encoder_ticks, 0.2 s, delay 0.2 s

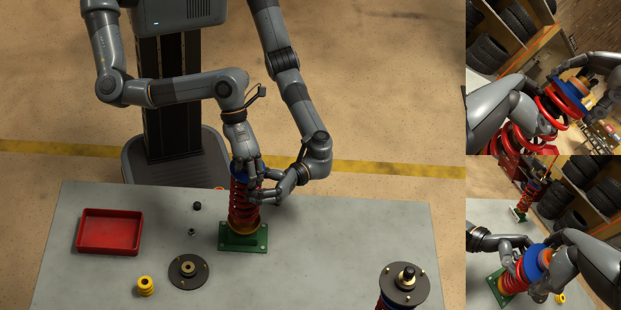R joints 60 16 -43 86 25 -91 53, 658 41 315, 0 0 -100, 100 8 0, 80, tips 16 1 124, 28 98 125, 6 97 125, -13 41 60. L joints 35 13 2 63 102 -66 2, 670 41 254, -27 -96 0, -96 27 -10, 37, tips 20 -12 124, 25 -67 124, 6 -63 125, -14 -43 56. Torso joints 660. Base. Camera 1735 -347 1725, -61 20 -77, 27 96 3
2733,2227,1556,3032,2336,1010,2650,80,16,1,124,28,98,125,6,97,125,-13,41,60,2448,2191,2071,2770,3214,1298,2076,37,20,-12,124,25,-67,124,6,-63,125,-14,-43,56,660,0,0,2048

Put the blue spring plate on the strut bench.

2742,2228,1564,3040,2339,996,2649,65,18,28,123,27,83,126,6,83,124,-13,42,57,2445,2193,2069,2781,3213,1301,2085,22,23,-49,115,24,-55,121,6,-34,108,-14,-43,57,661,0,0,2048
